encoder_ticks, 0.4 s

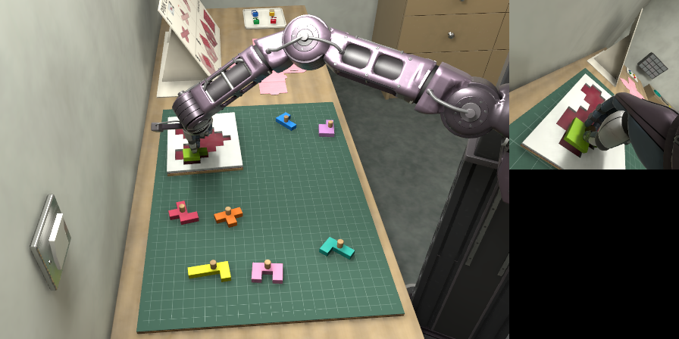R joints 21 104 -71 63 90 -70 120, 105 -723 54, -1 -2 -100, -88 -47 2, 5, tips 13 30 104, 21 47 105, 5 48 106, -8 35 52, -18 34 47. Torso joints 617. Base. Camera 859 -207 788, -67 -32 -67, -42 91 -1
2291,3237,1241,2764,3070,1251,3414,5,13,30,104,21,47,105,5,48,106,-8,35,52,-18,34,47,617,0,0,2048

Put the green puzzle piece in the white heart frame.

2288,3222,1238,2755,3068,1255,3424,0,14,34,103,20,45,105,5,46,105,-8,35,52,-18,34,47,617,0,0,2048
